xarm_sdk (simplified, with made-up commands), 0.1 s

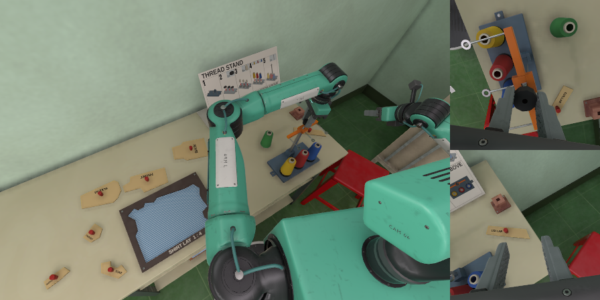R 544 -399 307, 70 1 -71, 1 -100 0, 41. L 565 -147 264, -1 1 -100, 100 -4 -1, 26. Base. Camera 51 298 913, 54 -13 -83, -16 -99 5
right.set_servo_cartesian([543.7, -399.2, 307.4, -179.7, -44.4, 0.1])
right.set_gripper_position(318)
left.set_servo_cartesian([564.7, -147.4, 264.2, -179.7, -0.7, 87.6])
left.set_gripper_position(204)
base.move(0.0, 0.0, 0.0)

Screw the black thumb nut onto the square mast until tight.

left.set_servo_cartesian([564.4, -147.7, 249.6, -179.7, -0.7, 87.6])
left.set_gripper_position(0)
base.move(-0.1, -0.2, 0.0)
